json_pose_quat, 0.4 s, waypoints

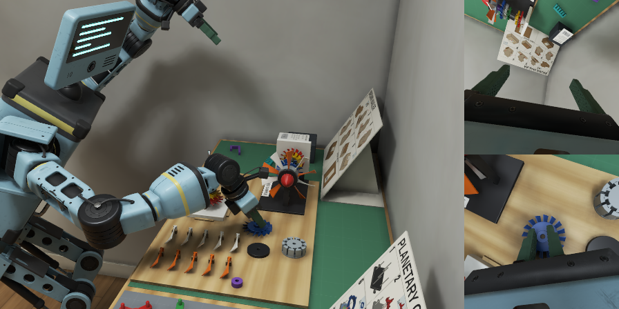R 695 -341 835, 51 18 -84, 31 -95 -1, 20. L 603 48 1267, 71 0 -71, 0 100 0, 110. Base. Camera 493 -1432 1503, 11 91 -39, 99 -11 2
{"right": {"position": [0.695, -0.341, 0.835], "rotation": [0.050, -0.948, -0.151, -0.276], "gripper": 0.020}, "left": {"position": [0.603, 0.048, 1.267], "rotation": [0.382, -0.001, 0.924, 0.000], "gripper": 0.110}, "base": [0.000, 0.000, 0.000]}

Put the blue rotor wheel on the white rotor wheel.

{"right": {"position": [0.695, -0.341, 0.846], "rotation": [0.050, -0.948, -0.151, -0.275], "gripper": 0.000}}
